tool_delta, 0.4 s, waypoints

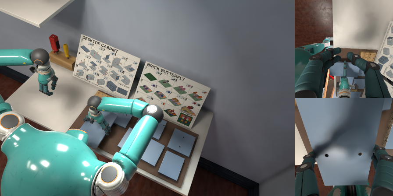R -127 1194 642, 0 100 0, 90 0 -43, 126, tips 0 -78 144, 12 75 145, -12 74 146. L -359 995 725, 0 100 1, 40 -1 92, 14, tips 0 16 145, 12 -15 147, -12 -15 147. Base. Camera 1284, 11 80 58, 99 -13 0

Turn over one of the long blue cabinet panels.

R502498501500500420495t500535509i500472507m500472507 L500500500500500500499t500500500i500500500m500500500 B499500500
